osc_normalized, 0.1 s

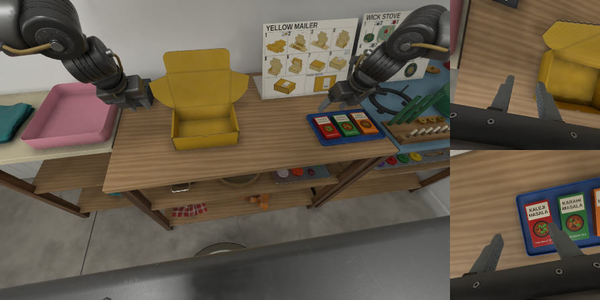R 560 -463 128, 29 1 -96, 3 -100 0, 73. L 596 195 181, 38 -9 -92, -1 -100 9, 35. Base. Head -8 55. Camera 121 -10 570, 57 -8 -82, -14 -99 0

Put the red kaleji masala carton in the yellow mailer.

[-0.001, -0.047, -0.112, 0.000, 0.000, 0.000, -0.33, 0.000, 0.000, 0.000, 0.000, 0.000, 0.000, 0.36, 0.000, 0.000, 0.000, 0.000, 0.000]
